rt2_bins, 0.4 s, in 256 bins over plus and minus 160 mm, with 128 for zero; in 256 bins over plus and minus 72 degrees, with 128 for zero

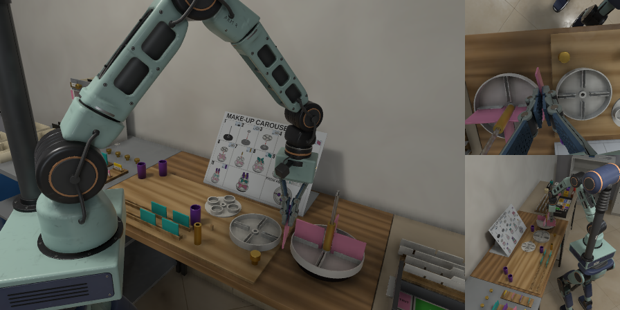R 507 85 151, -1 -1 -100, -83 56 0, 3. Base. Camera 159 -562 639, 25 88 -40, 97 -26 5

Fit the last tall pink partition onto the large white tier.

0 179 89 119 128 128 112 255 128 128 128
